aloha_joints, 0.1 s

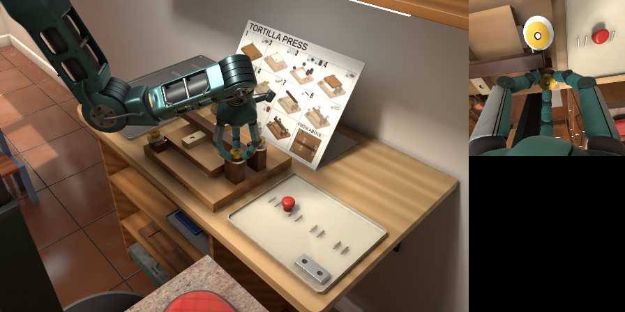R joints 48 15 98 43 -108 102, 402 -227 125, 0 0 -100, -70 -71 0, 26, tips 0 -20 153, 18 11 153, -19 11 153. Torso joints 838. Base. Camera -172 -780 723, 57 55 -61, 69 -72 -1
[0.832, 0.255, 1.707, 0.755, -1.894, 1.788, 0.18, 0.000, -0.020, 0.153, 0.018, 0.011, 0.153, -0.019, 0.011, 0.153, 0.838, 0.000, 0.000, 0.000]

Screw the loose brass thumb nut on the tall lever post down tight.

[0.832, 0.255, 1.706, 0.754, -1.893, 1.787, 0.06, 0.000, -0.005, 0.145, -0.002, -0.001, 0.141, 0.002, -0.001, 0.141, 0.838, 0.000, 0.000, 0.000]
